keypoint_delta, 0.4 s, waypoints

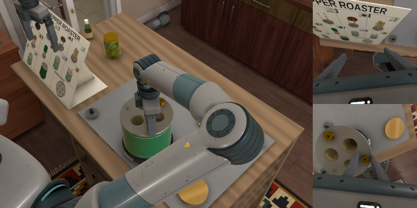R -25 839 640, 0 100 -1, 14 -1 -99, 39. L -451 759 998, 0 100 0, 84 0 -54, 128. Base. Camera 1056, -1 75 66, 100 1 0

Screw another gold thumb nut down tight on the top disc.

R499499500453500466545501537 L499500500 B500500500
